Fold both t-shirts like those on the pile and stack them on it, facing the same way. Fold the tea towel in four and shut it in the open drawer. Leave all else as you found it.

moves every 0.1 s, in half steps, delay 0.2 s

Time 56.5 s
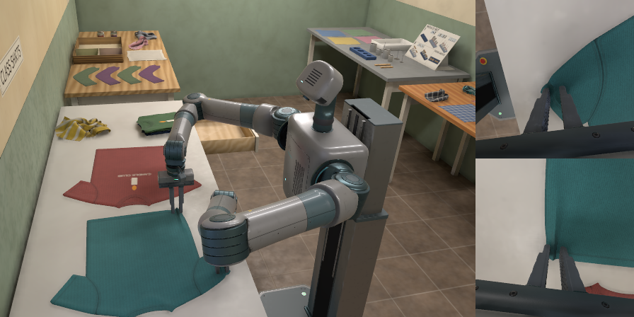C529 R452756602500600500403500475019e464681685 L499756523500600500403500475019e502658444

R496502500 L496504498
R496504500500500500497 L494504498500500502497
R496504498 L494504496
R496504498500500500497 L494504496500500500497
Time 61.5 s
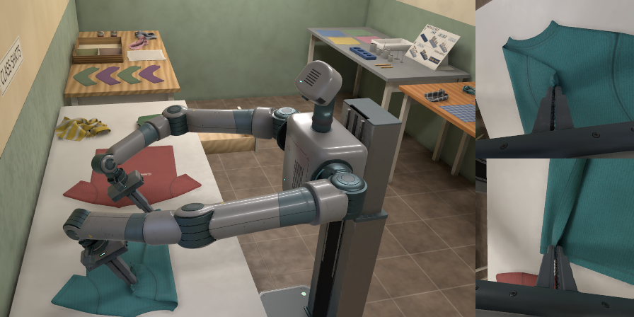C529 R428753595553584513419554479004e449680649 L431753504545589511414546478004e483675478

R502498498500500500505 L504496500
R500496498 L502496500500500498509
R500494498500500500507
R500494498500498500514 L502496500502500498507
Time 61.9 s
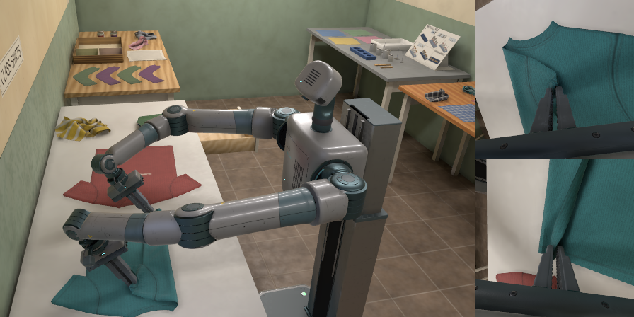C529 R428753595553584513419554479008e449680648 L431753503545589511414546478015e483675478

R500494498 L502494498
R498492498 L500494498
R490488495500500504500 L492490496500500504500
R480484495498500508503 L482486495498500508503
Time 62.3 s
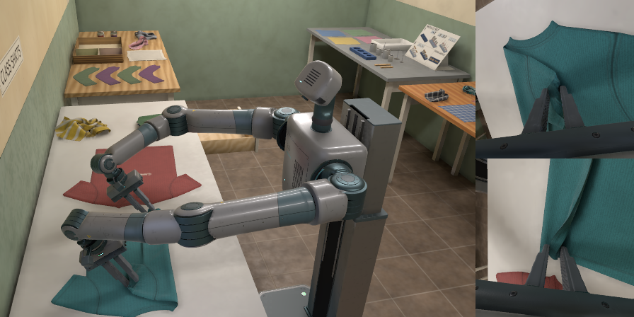C529 R428753595553584514419555479022e449680648 L431752504546588512415547478022e483676480

R472482492497500512500 L476482493497500512500
R471480490497500514500 L472480492497500512500
R471480490497500514500 L471480490497500512500
R469478490497500516500 L471478490497500512500
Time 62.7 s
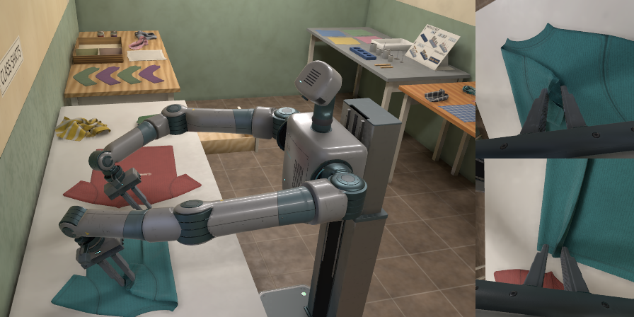C529 R424751594549586513417551478025e449678647 L427750503542590511413544478025e482674481

R467458488495500520500 L478458495495500518500
R467432484493500526504 L488432499495500522503e515436455
R465412482492500530500 L496412502495500526500e524418437
R467404478492500530500 L500404504495500526500e523418447
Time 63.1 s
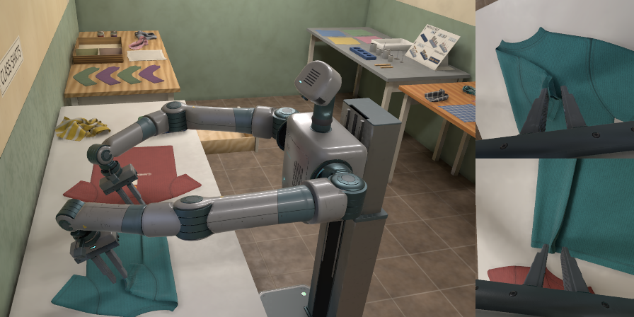C529 R418746592541591511412542477025e449675647 L422746502535593509410536477027e482672481

R465402480492500530500 L498404506495500526500e527424455
R463402480492500530500 L496404504495500526503e524428463
R463402480492500530500 L496404504495500526500e526432467
R465402480492500530503 L496402504495500526500e525430475
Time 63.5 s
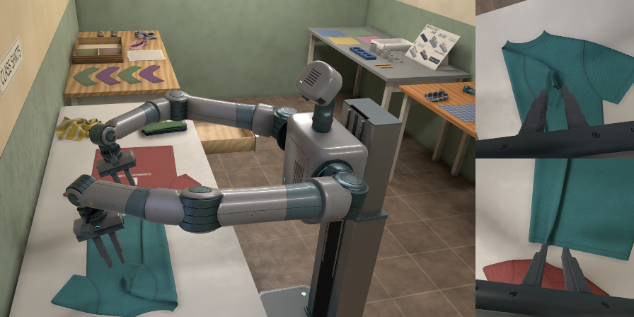C529 R413733589527596507407527475029e450666651 L421732502522597506406523476028e487657471

R465402478492500530500 L496402504495500526500
R467406480492500530500 L496408504495500524500
R477432487495500522500e506462500 L498434504497500516500
R488462493 L500464502498500508500
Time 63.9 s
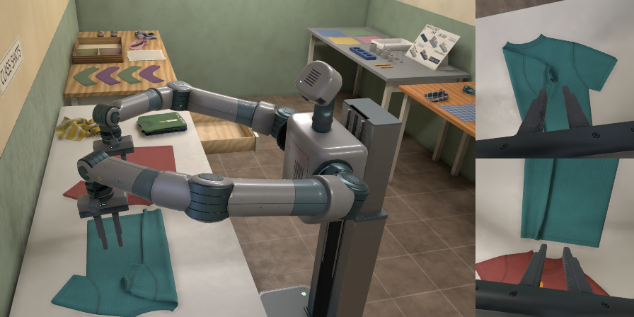C529 R406715586508600502404508475032e451656653 L420714503506600502403506475031e492644465

hold
hold
hold
hold
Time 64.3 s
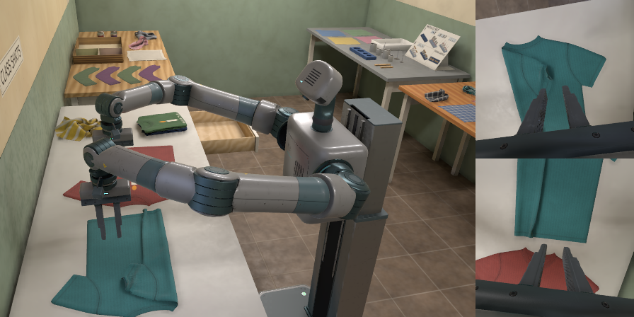C529 R403708584500600500403500475032e452651654 L419708503501600500403501475031e495639463

hold
hold
L504498498
R504498500
hold
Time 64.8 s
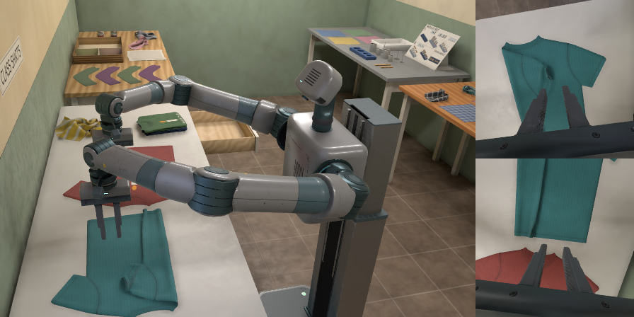C529 R404708584500600500403500475032e452651654 L419708503501600500403501475031e495639463

hold
hold
hold
B503499500
B512497499
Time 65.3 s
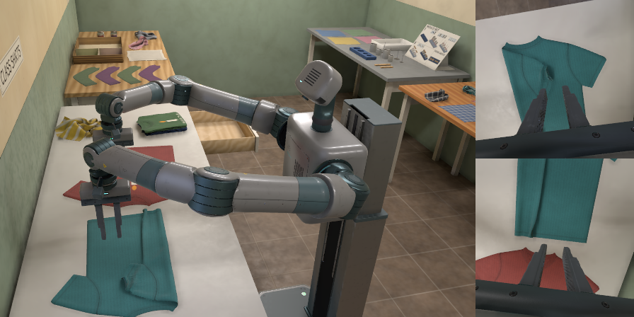C529 R404708585500600500403500475032e452651654 L419708503501600500403501475031e495639463

B524493497
B534491496
B536490496
B532491496
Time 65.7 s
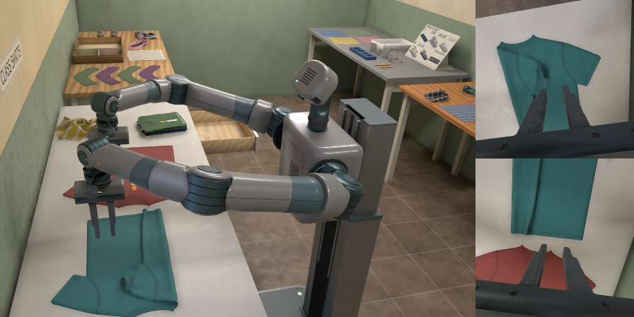C529 R398708585500600500403500475032e447651654 L413707504500600500403500476031e489639463

L510494501 B522493497
B509497499
R512490499
hold
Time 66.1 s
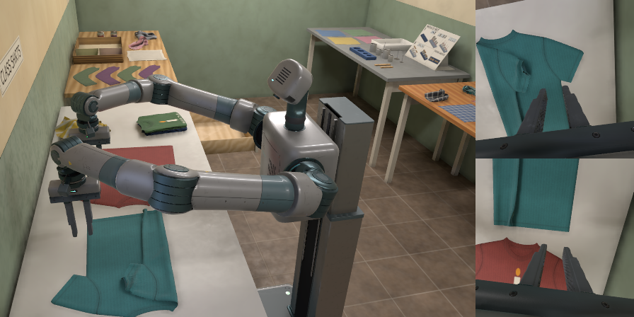C529 R383709588501600500403501476032e434651656 L397709506501600500403501477031e474639465

hold
hold
hold
hold
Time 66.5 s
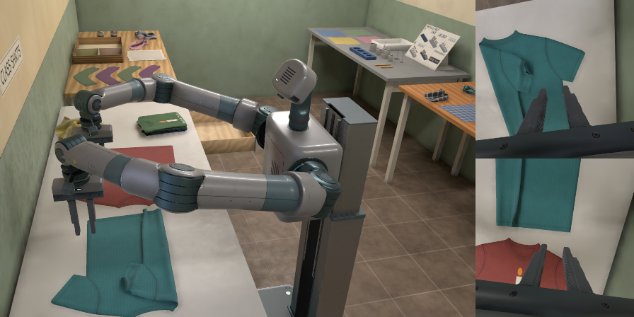C529 R385708588500600500403500476032e434651656 L400708506500600500403500477031e474639464

hold
hold
hold
hold
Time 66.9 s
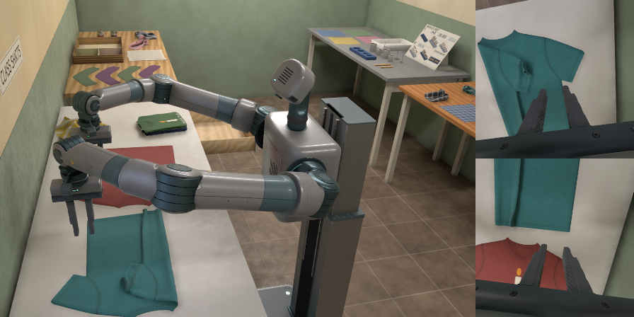C529 R385708588500600500403500476032e434651656 L399708506501600500403501477031e474639465

R536526506 L530526498
R572552510500500500497 L558552495
R601572516 L581574493
R609578516 L586580495500498500497e530526440
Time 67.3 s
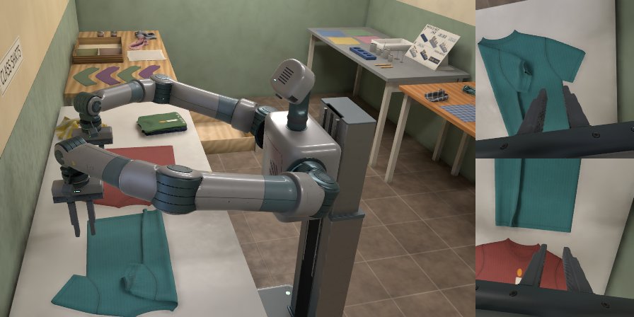C529 R387711588500600500403500476032e434651657 L401710506501600500403501477031e474639464

R611582518e517540557 L588582495e529526444
R609584518e517538551 L586582495e529530446
R609582518500498498500e517538547 L589582493e527532449
R609582516498498498497e516542541 L587582493e527536451
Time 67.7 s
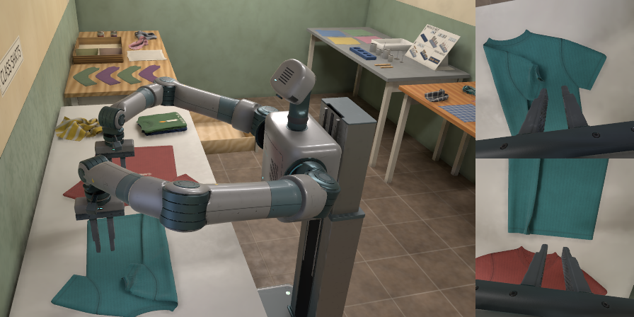C529 R404724591499600501403500476029e437658668 L415724505500600499403500476028e480642453

R611582516 L589584493502498500500e525534457
R605580516 L584582495502498500497
R581568513 L564568498
R554556509 L540556500
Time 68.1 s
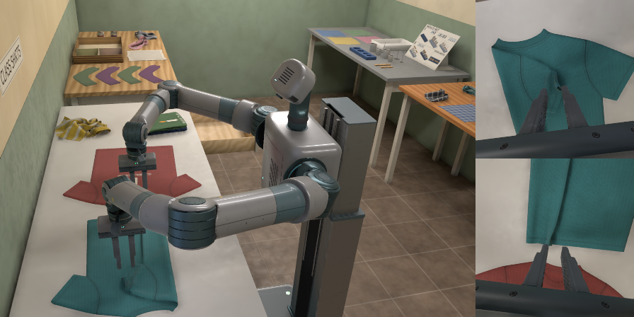C529 R422738594500600500403500475026e440664676 L429738504500600500403500475028e484647444

R532548506 L520548501
R524544505 L512544501
R522542505 L512544503
R520540505 L510540503
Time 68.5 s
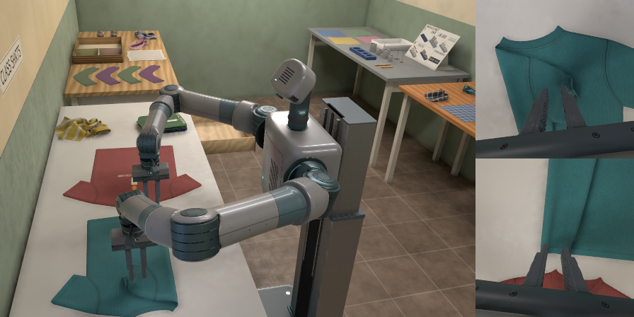C529 R431748595500600500403500475026e441670679 L435748504500600500403500475025e486652441

R500528500 L494528498
R478514495 L476514493
R461504490 L461504490e483506519
R455500487 L455500487
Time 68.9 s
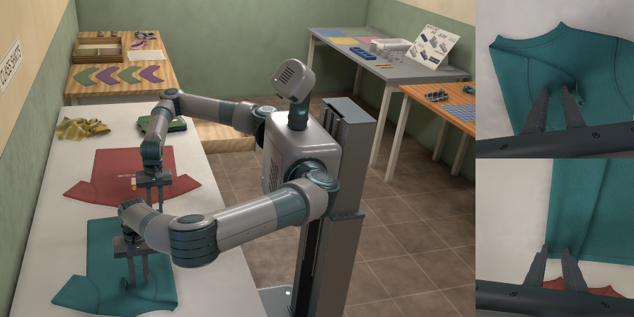C529 R433754596500600500403500475026e442674680 L436754504500600500403500475025e486657441

R455498487 L453498487
R455498487e487492475 L453498487
R453498487e487492475 L453498487
R453498487e488498473 L455498487
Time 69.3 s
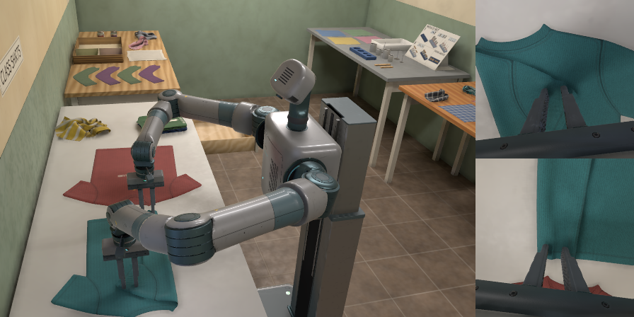C529 R425755594501600500403501475026e440675677 L428755502500600500403500475025e483657443

R453498487500500502500e489502477 L453498487
R453498487 L455498489
R455500487 L455500487
R451496485 L451496487
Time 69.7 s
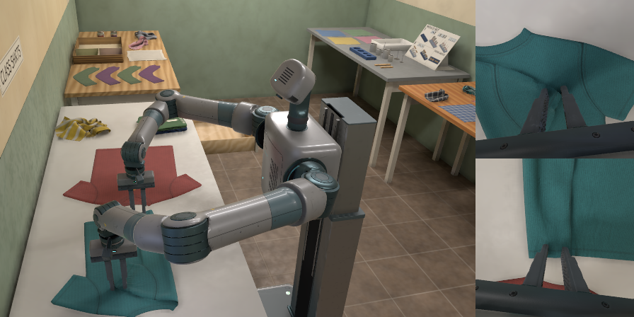C529 R417755592501600500403501475026e439674674 L420755500500600501403501475025e481659446

R437484480 L441484481
R421468473 L429470476
R410458469 L421458473e472500542
R406456468 L420456471e467498550
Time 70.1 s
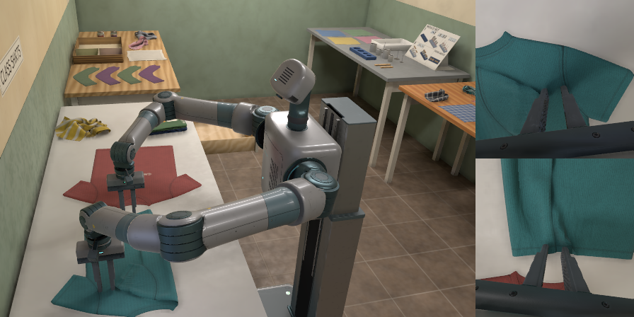C529 R408754589501600500403501475026e437674669 L411754497500600500403501475025e478661449

R414468471 L425468474
R425482476 L431484478
R435496478 L435496480
R439502480e485504443 L435502480498500502500
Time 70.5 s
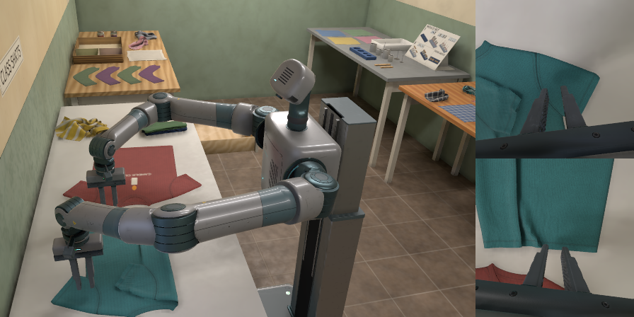C529 R392748584501600500403501475026e433672660 L398748493501600501403501475025e474660456

R439502480e487500443 L437502480
R443502483 L441504483
R459500488 L459502488
hold
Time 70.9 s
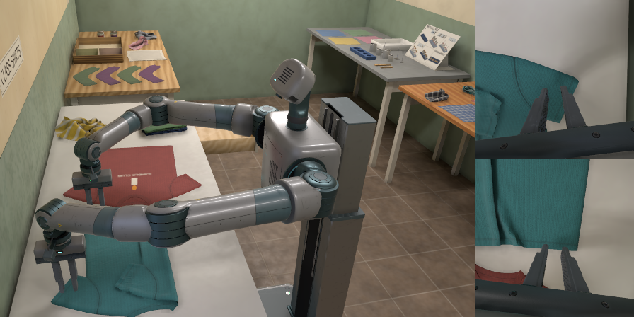C529 R381748581501600500403501475026e431672651 L386748489501600500403501475025e468664465

L496498498
hold
hold
hold
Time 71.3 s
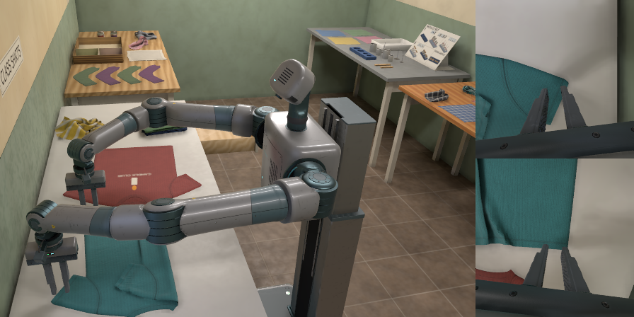C529 R377748580500600500403500475026e430672647 L382749488500600500403500475025e465667472

hold
hold
R500498500
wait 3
R500514494 L504512500
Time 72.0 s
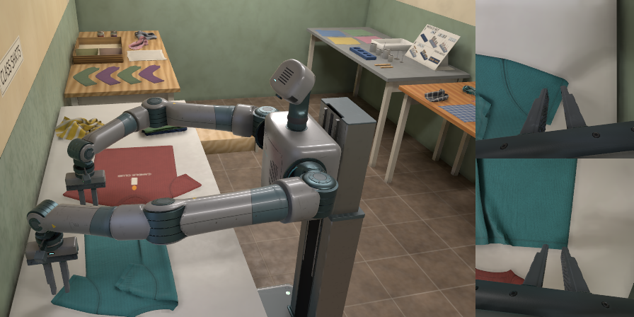C529 R377748580500600500403500475026e430672647 L382748488500600500403500475025e465667471

R499528488 L504526500
R497540482 L504538500
R495538482 L504538498
R497528486 L504528498
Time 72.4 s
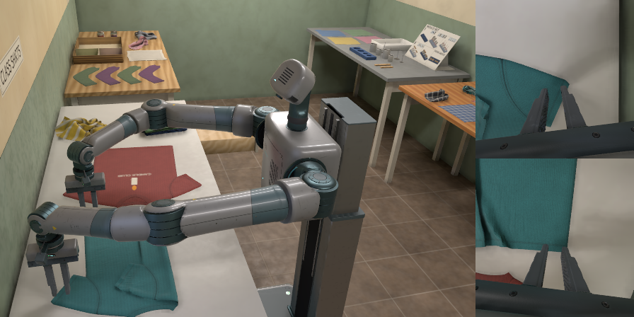C529 R377751579500600500403500475026e430673645 L382751488500600500403500475025e465668471

hold
hold
hold
hold
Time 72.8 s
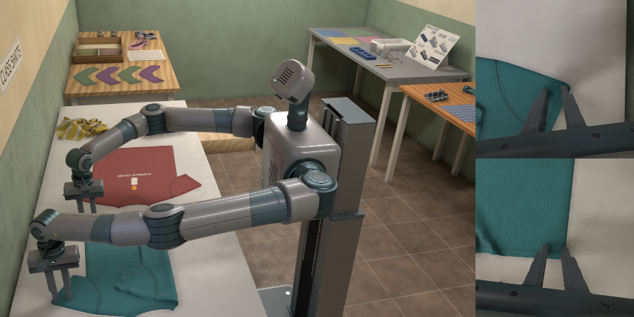C529 R376756576500600500403500475026e429676642 L382756488500600500403500475025e465672472

R502500500 L504502500
R502502500 L504504500
R502504500 L504506500
R502506500 L504506500
R502506500 L504508500
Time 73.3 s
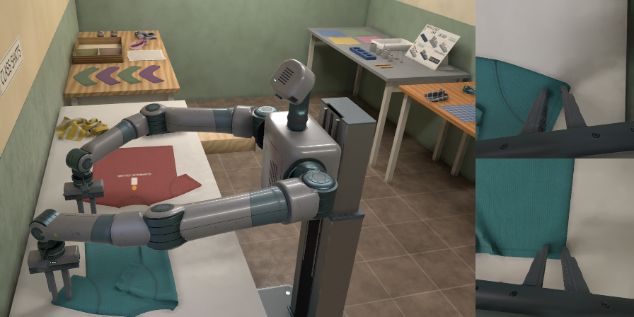C529 R376756576500600500403500475026e429677642 L382756488500600500403500475025e465672472

L504510500
L504508500
R502506500502500500496 L504508500500500498497
R502506502
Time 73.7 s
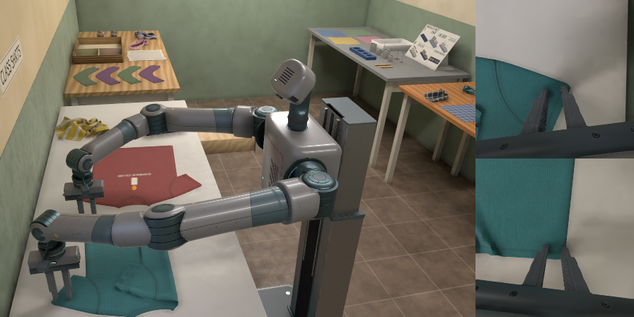C529 R376756576500600500403500475026e429677642 L382756488500600500403500475025e465672472

R502506502500500500496 L506506500500500500496
R500506502500500500500 L508506500
R500504502500500500496 L510506503500500500496
R500504504
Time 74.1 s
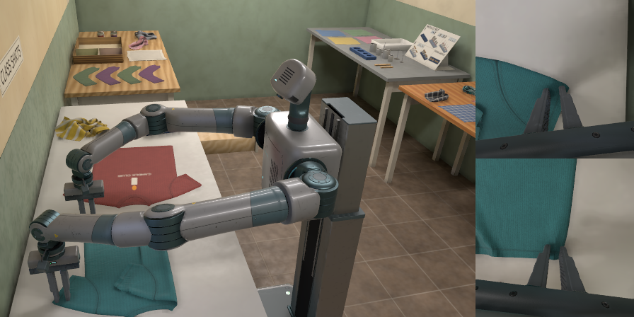C529 R376756576500600500403500475018e429677642 L382756488500600500403500475019e465673472

R500506504500500500496 L510506503500500498496
hold
R500506504500500500497 L510506503500502498497
R500504504 L510506503
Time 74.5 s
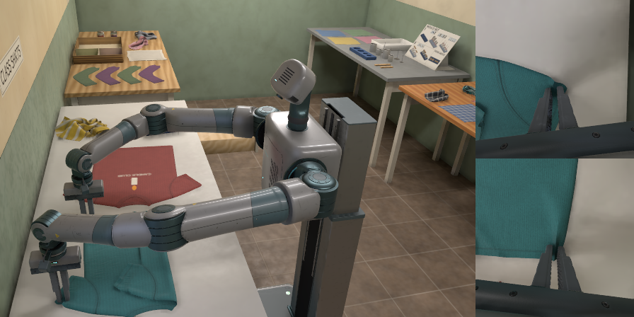C529 R376756577500600500403500475011e429677642 L383756488499600500403499475011e466672471

R498506504500500502497 L510506503500500500497
hold
R500504504 L508506502
R500506506 L510506503
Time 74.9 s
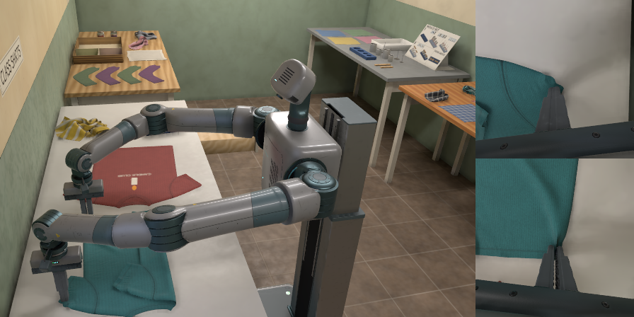C529 R375756577500600500403500475004e429677642 L384756488500600500403500475000e466672470

hold
hold
hold
L506506500
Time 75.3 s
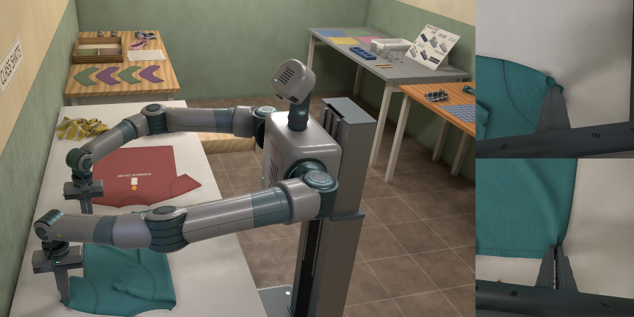C529 R375756577500600500403499475004e430677643 L385756489499600500403499475000e466671469

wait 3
L502504500500500498508
L502504500500500498511
L500504500
L498504498500502498505
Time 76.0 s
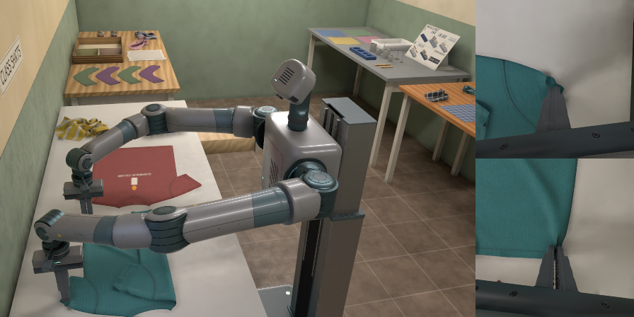C529 R375756577499600500403499475004e430677643 L385756489499600500403499475006e466671469

L496504498
L496502498500500498508
L500498500500500500500
L502494502500500500507
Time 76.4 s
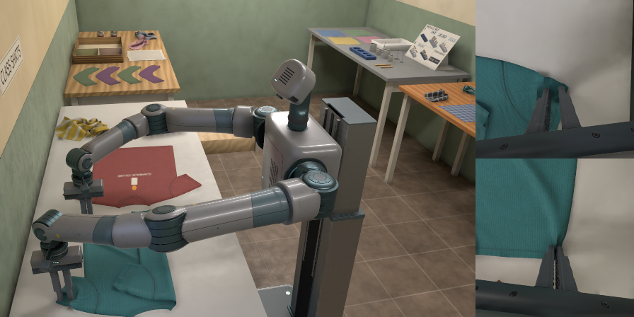C529 R375756577499600500403499475004e430677643 L384756488500600500403500475016e466672470

L506490504
L506488504500500500508
L506484502
L506484502
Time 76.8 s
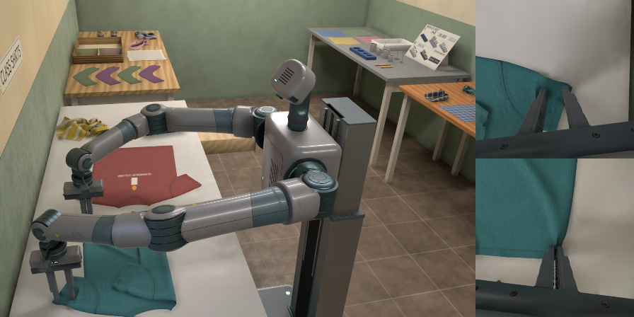C529 R375756577500600500403500475004e430677643 L384756488501600500403501476031e466672471

hold
hold
hold
hold
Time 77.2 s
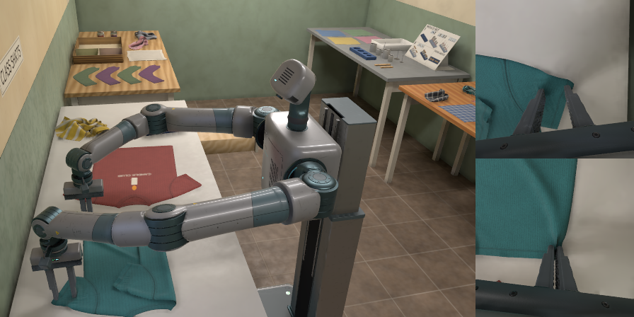C529 R375756577500600500403499475004e430677643 L384754489501600500403501475038e466671470

hold
hold
hold
L500500502
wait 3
L504502498
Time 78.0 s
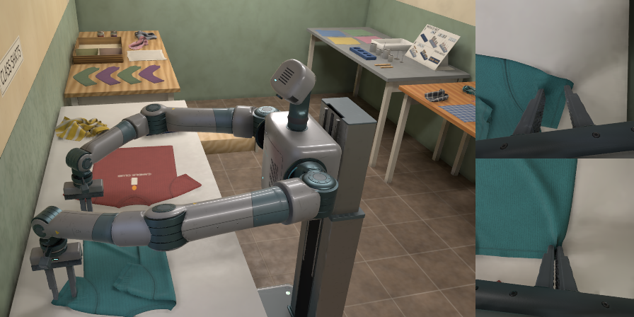C529 R375756577500600500403499475004e430677643 L384754489501600500403501475038e466671470

L504506498
L504508496
L502508496500500502500
L502506496
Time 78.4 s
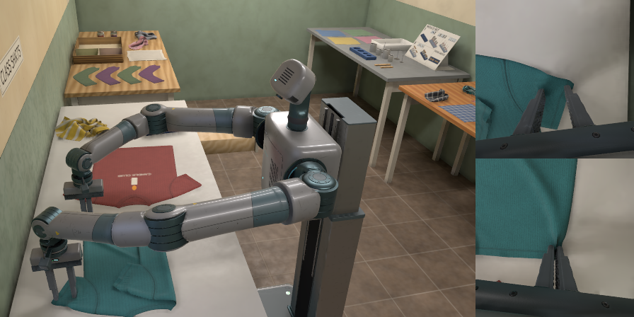C529 R375756577500600500403499475004e430677643 L384755489501600500403501475038e466671470

hold
hold
hold
hold
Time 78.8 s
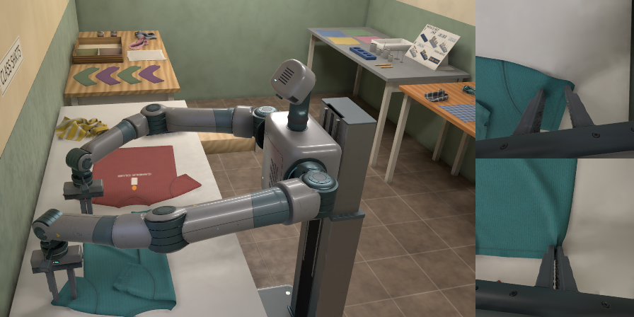C529 R375756577500600500403499475004e430677643 L384756488500600500403500475038e466672469

L502502500
L502504500
L502506500
L502506500
L502508500
L502508500
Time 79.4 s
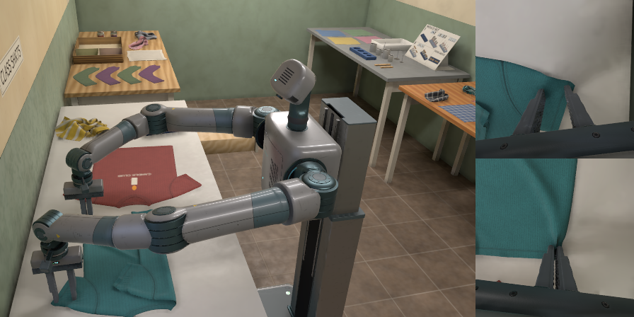C529 R375756577500600500403499475004e430677643 L384756488500600500403500475038e466672469

hold
L504508500500500500494
hold
L506506500500500500496
L508506502
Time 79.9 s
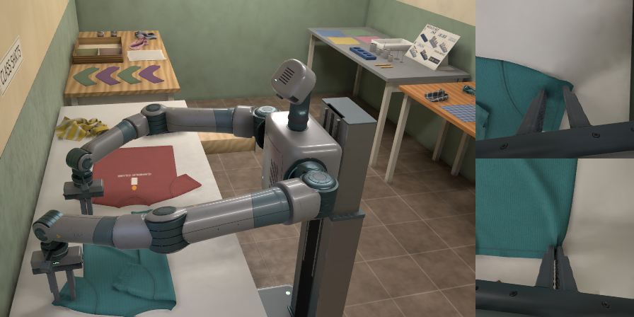C529 R375756577499600500403499475004e430677643 L384756488500600500403500475033e466672469

L510506503500500498496
L510506503
L510506503500500498496
L510506503
